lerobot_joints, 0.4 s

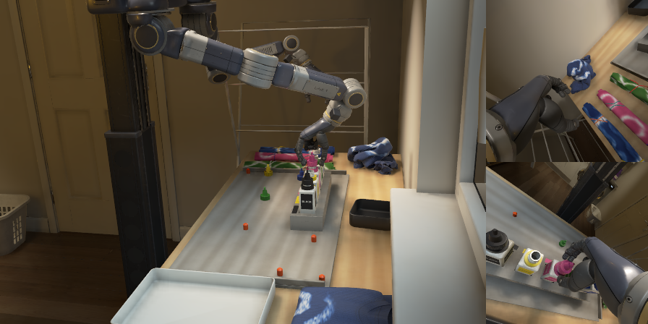R joints -3 71 -95 24 108 -101 -145, 493 -60 152, 0 0 -100, -99 15 0, 37, tips 15 21 125, 24 73 125, 6 73 126, -10 40 66, -22 39 60. L joints 88 50 -69 84 67 -70 -32, 463 459 228, 0 0 -100, -97 26 0, 60, tips 15 -9 124, 24 -84 125, 7 -84 125, -10 -40 66, -22 -39 60. Torso joints 735. Base. Camera 652 -1601 674, -22 92 -32, 97 22 -5
{"right_j1.pos": -3.0, "right_j2.pos": 71.0, "right_j3.pos": -95.0, "right_j4.pos": 24.1, "right_j5.pos": 108.0, "right_j6.pos": -100.8, "right_j7.pos": -144.7, "right_grip.pos": 39, "right_thumb_x.pos": 14.9, "right_thumb_y.pos": 21.0, "right_thumb_z.pos": 124.6, "right_index_x.pos": 23.5, "right_index_y.pos": 73.1, "right_index_z.pos": 125.5, "right_middle_x.pos": 6.5, "right_middle_y.pos": 73.2, "right_middle_z.pos": 125.6, "right_ring_x.pos": -9.8, "right_ring_y.pos": 40.2, "right_ring_z.pos": 66.3, "right_little_x.pos": -21.7, "right_little_y.pos": 39.1, "right_little_z.pos": 59.6, "left_j1.pos": 87.6, "left_j2.pos": 50.4, "left_j3.pos": -68.9, "left_j4.pos": 84.4, "left_j5.pos": 66.5, "left_j6.pos": -70.3, "left_j7.pos": -32.0, "left_grip.pos": 62, "left_thumb_x.pos": 15.0, "left_thumb_y.pos": -9.3, "left_thumb_z.pos": 124.5, "left_index_x.pos": 23.8, "left_index_y.pos": -84.1, "left_index_z.pos": 125.4, "left_middle_x.pos": 6.6, "left_middle_y.pos": -84.1, "left_middle_z.pos": 125.3, "left_ring_x.pos": -9.9, "left_ring_y.pos": -40.0, "left_ring_z.pos": 66.0, "left_little_x.pos": -21.6, "left_little_y.pos": -39.4, "left_little_z.pos": 60.0, "t1.pos": 735.1, "forward.pos": 0.0, "left.pos": 0.0, "turn_left.pos": 0.0}

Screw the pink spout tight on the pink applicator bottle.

{"right_j1.pos": -3.2, "right_j2.pos": 71.0, "right_j3.pos": -95.0, "right_j4.pos": 23.9, "right_j5.pos": 108.0, "right_j6.pos": -100.9, "right_j7.pos": -144.7, "right_grip.pos": 27, "right_thumb_x.pos": 14.9, "right_thumb_y.pos": 27.0, "right_thumb_z.pos": 124.6, "right_index_x.pos": 23.5, "right_index_y.pos": 67.7, "right_index_z.pos": 125.5, "right_middle_x.pos": 6.5, "right_middle_y.pos": 67.2, "right_middle_z.pos": 125.6, "right_ring_x.pos": -9.8, "right_ring_y.pos": 40.3, "right_ring_z.pos": 65.8, "right_little_x.pos": -21.5, "right_little_y.pos": 39.1, "right_little_z.pos": 59.8, "left_j1.pos": 87.6, "left_j2.pos": 50.4, "left_j3.pos": -68.9, "left_j4.pos": 84.3, "left_j5.pos": 66.6, "left_j6.pos": -70.3, "left_j7.pos": -32.1, "left_grip.pos": 63, "left_thumb_x.pos": 15.2, "left_thumb_y.pos": -9.0, "left_thumb_z.pos": 124.5, "left_index_x.pos": 23.8, "left_index_y.pos": -84.3, "left_index_z.pos": 125.4, "left_middle_x.pos": 6.8, "left_middle_y.pos": -84.2, "left_middle_z.pos": 125.4, "left_ring_x.pos": -10.0, "left_ring_y.pos": -40.0, "left_ring_z.pos": 66.0, "left_little_x.pos": -21.4, "left_little_y.pos": -39.4, "left_little_z.pos": 60.1, "t1.pos": 735.1, "forward.pos": 0.0, "left.pos": 0.0, "turn_left.pos": 0.0}
